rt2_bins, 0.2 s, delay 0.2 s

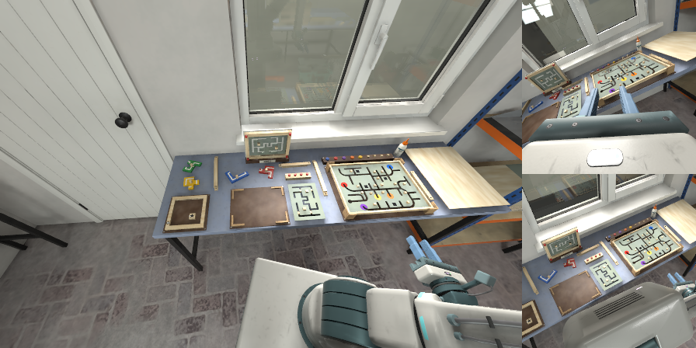R 314 -263 225, 96 11 -25, 5 -96 -26, 38. Base. Camera -2 166 826, 62 14 -77, 22 -98 0

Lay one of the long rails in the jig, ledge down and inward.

0 158 146 116 123 134 135 196 128 128 128
